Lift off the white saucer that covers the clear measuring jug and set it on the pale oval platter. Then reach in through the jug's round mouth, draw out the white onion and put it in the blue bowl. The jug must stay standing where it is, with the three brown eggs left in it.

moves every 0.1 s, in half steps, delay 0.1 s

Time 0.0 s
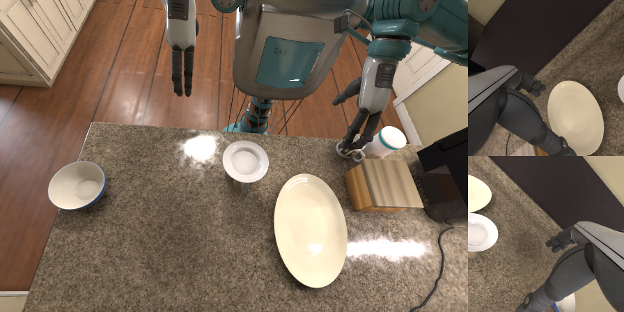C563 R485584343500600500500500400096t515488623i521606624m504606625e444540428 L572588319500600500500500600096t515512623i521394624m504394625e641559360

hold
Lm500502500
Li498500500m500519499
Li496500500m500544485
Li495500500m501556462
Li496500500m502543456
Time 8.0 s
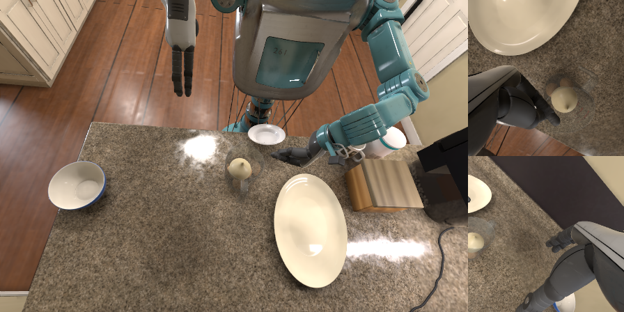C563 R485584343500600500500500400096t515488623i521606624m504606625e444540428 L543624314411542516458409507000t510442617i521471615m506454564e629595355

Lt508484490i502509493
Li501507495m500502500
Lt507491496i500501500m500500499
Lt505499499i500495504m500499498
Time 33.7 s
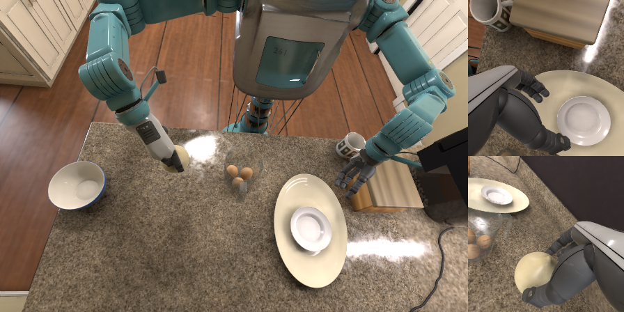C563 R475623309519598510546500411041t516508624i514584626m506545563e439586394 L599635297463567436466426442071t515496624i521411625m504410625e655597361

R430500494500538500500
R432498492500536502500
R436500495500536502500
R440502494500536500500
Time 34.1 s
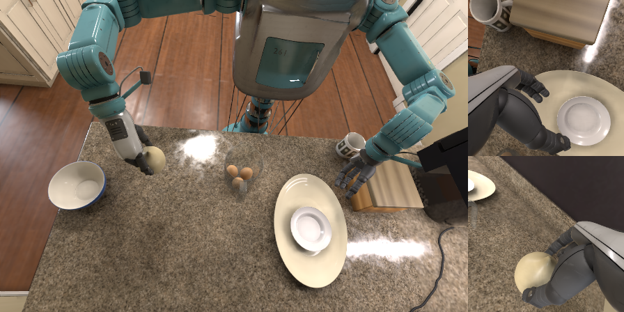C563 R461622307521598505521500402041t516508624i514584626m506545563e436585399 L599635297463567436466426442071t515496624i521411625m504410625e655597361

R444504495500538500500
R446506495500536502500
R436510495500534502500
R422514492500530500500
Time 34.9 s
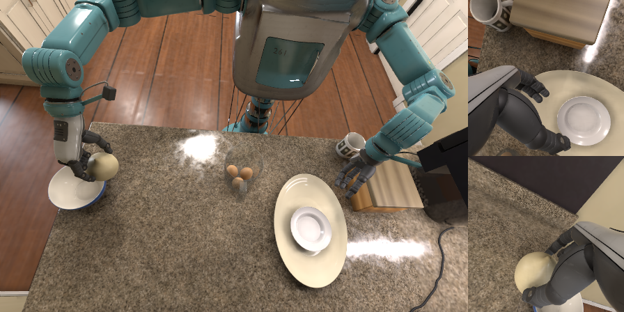C563 R430628303520598495473500404041t516508624i514584626m506545563e435587400 L599635297463567436466426442071t515496624i521411625m504410625e655597361

R414538491500526502500e514506470
R426534491500522502500e517508465
R440528494500518500500
R452520494500514502500
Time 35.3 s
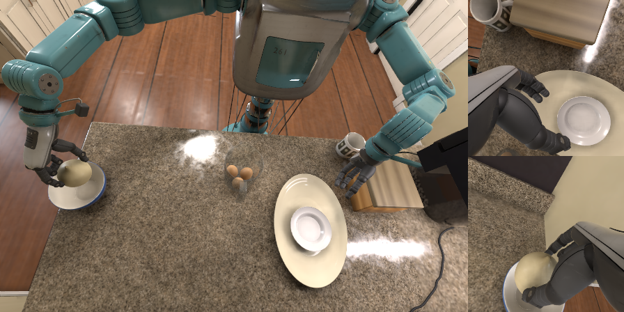C563 R411636301519598491456501410041t516508624i514584626m506545563e439588394 L599635297463567436466426442071t515496624i521411625m504410625e655597361

R474512497500508502500
hold
R500498498
hold
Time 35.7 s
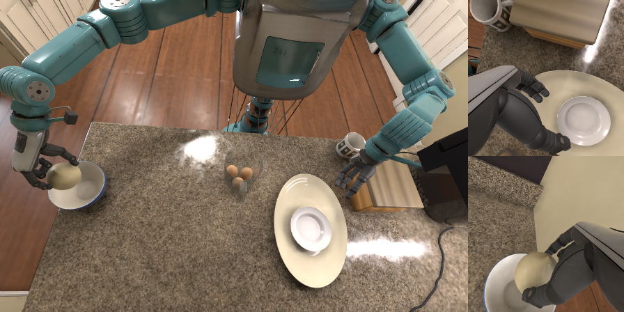C563 R405639300518598490450500413041t516508624i514584626m506545563e441590390 L599635297463567436466426442071t515496624i521411625m504410625e655597361

hold
R500520500
R500544502
R500564500
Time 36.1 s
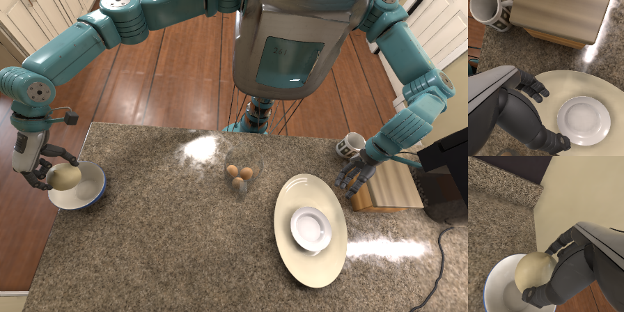C563 R405640300518598490450500413041t516508624i514584626m506545563e442590389 L599635297463567436466426442071t515496624i521411625m504410625e655597361

R498570500
R500568500
R500558500
R500544500
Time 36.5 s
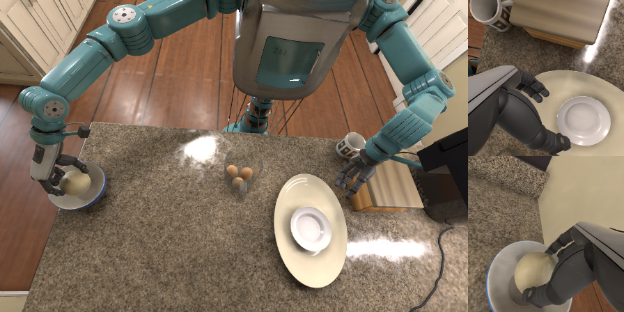C563 R405654300518598490450500413041t516508624i514584626m506545563e444597387 L599635297463567436466426442071t515496624i521411625m504410625e655597361

R500532500
R500524500
R500518500
R500510500
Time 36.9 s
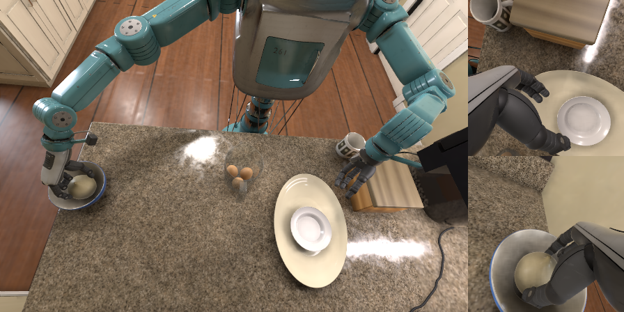C563 R405662300518598490450500413041t516508624i514584626m506545563e448601383 L599635297463567436466426442071t515496624i521411625m504410625e655597361

R500504500
hold
hold
Rt501517499i502484499
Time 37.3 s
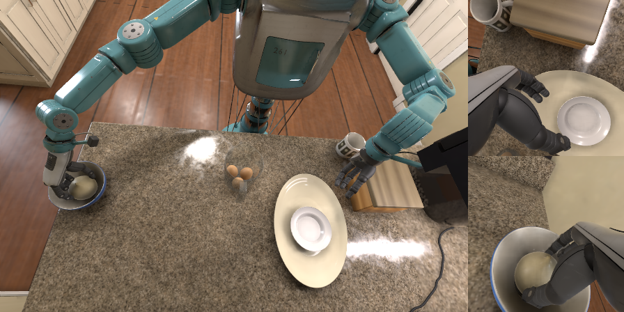C563 R405664300518598490450500413041t517508624i514584626m506545563e449602382 L599635297463567436466426442071t515496624i521411625m504410625e655597361

Rt500506500i500495500
Rt500499500i500501500
Rt500499500i500501500
Rt500498500i500502500
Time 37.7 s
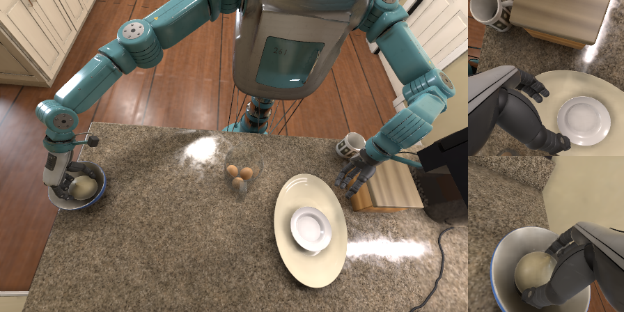C563 R405664300518598490450500413043t517507624i514585626m506545563e449602382 L599635297463567436466426442071t515496624i521411625m504410625e655597361

Rt500498500i500502500
Rt500495500i500506500m500500502
Rt499492500i500509500m500499506
Rt499494500m500498507
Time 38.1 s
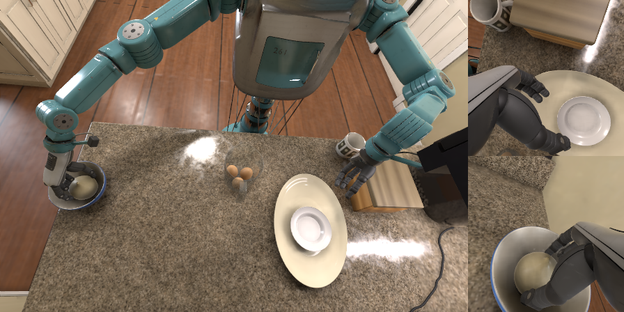C563 R405664300518598490450500413050t516502624i514590626m506544564e449602382 L599635297463567436466426442071t515496624i521411625m504410625e655597361

Ri501504500m500499507
Rm500500506
hold
hold
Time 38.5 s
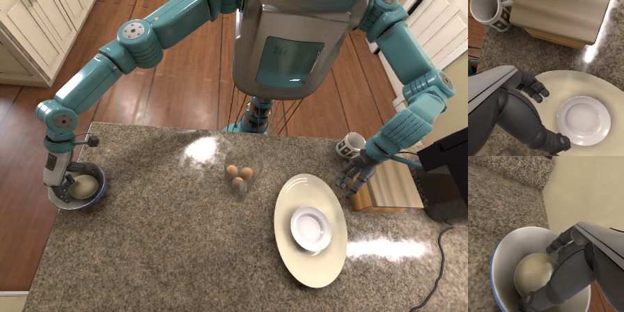C563 R405664300518598490450500413057t515498624i515595626m506543572e449602382 L599635297463567436466426442071t515496624i521411625m504410625e655597361

hold
R500496500
R500480500
R500460500
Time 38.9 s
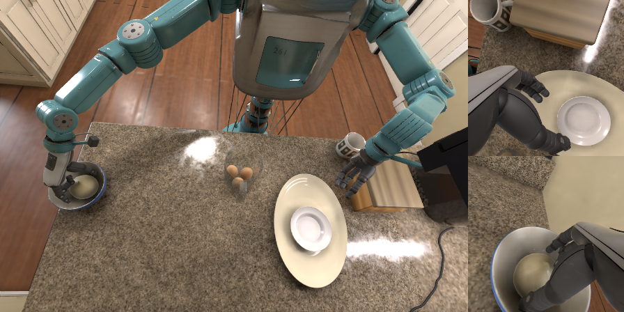C563 R405663300518598490450500413057t515498624i515595626m506543574e448601383 L599635297463567436466426442071t515496624i521411625m504410625e655597361

R502440502
R503428505
R508426510e467458542
R512432511e472460537
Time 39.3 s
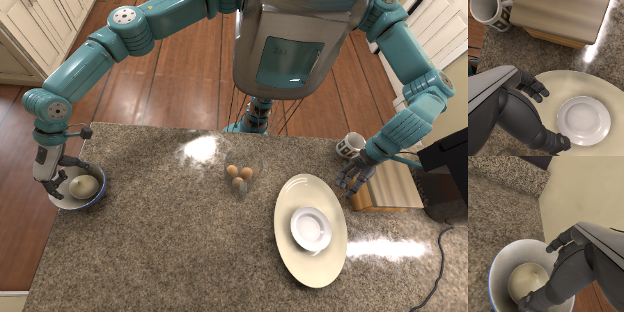C563 R405652300518598490450500413057t515498624i515595626m506543574e443596388 L599635297463567436466426442071t515496624i521411625m504410625e655597361

R512444511
R509456508
R503476505
R502492500
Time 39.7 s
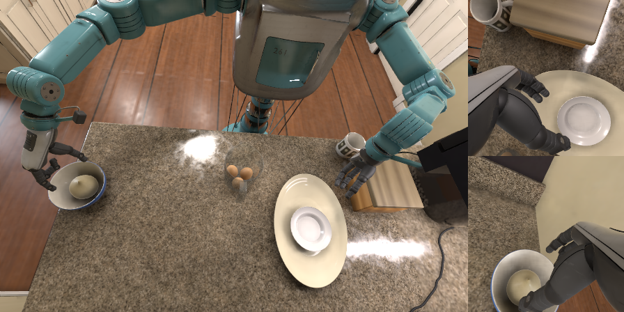C563 R407640302517598490450500414057t515498624i515595626m506543574e438589395 L599635297463567436466426442071t515496624i521411625m504410625e655597361

hold
hold
hold
hold
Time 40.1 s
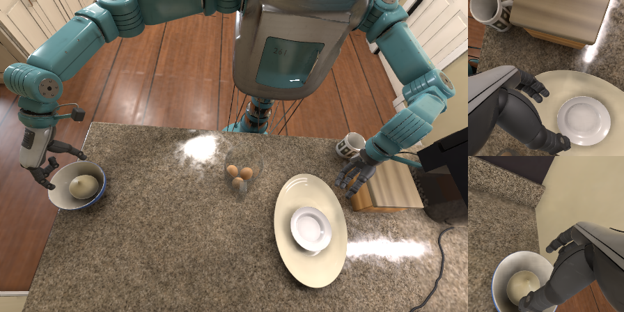C563 R407639302518598490450500413057t515498624i515595626m506543574e438589395 L599635297463567436466426442071t515496624i521411625m504410625e655597361

hold
hold
hold
hold
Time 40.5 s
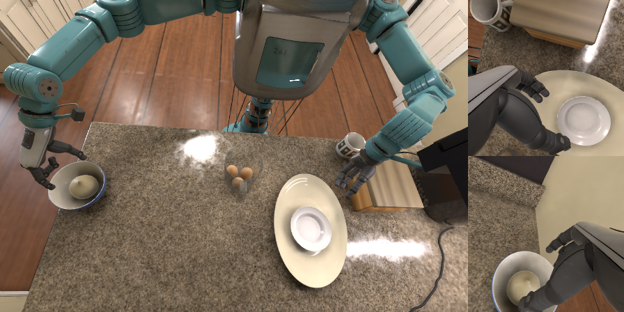C563 R407639302518598490450500413057t515498624i515595626m506543574e438589395 L599635297463567436466426442071t515496624i521411625m504410625e655597361

done
